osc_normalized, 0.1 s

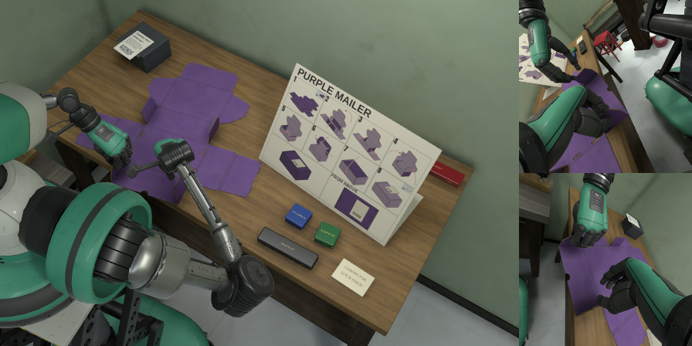R 384 -62 892, 0 -1 -100, 68 73 -1, 21, tips 14 29 125, 21 66 126, 4 64 125, -13 65 122, -28 67 109. L 366 96 846, 0 0 -100, 9 100 0, 0, tips 16 -39 123, 21 -52 125, 4 -50 124, -12 -48 121, -28 -48 109. Base. Camera -241 -602 2103, 50 22 -84, 41 -91 0

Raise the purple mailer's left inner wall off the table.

[0.000, 0.000, 0.000, 0.000, 0.000, 0.000, 0.57, 0.000, 0.000, 0.000, 0.000, 0.000, 0.000, 0.000, 0.000, 0.000, 0.000, 0.000, 0.000, 0.000, 0.000, 0.000, 0.000, 0.000, 0.000, 0.000, 0.000, 0.000, 1.00, -0.005, 0.026, 0.024, 0.001, -0.013, 0.009, -0.001, -0.010, 0.009, 0.000, 0.000, 0.000, -0.001, -0.008, 0.000, 0.000, 0.000, 0.000]
